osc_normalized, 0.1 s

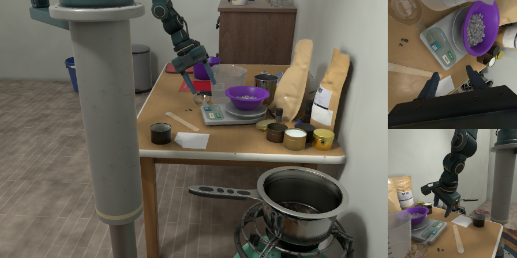R 422 155 625, 18 -48 -86, 56 -67 49, 64. Camera -326 -654 986, 60 68 -43, 75 -66 0

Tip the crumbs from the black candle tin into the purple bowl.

[-0.156, -0.005, -0.014, 0.039, 0.146, -0.074, -0.57]
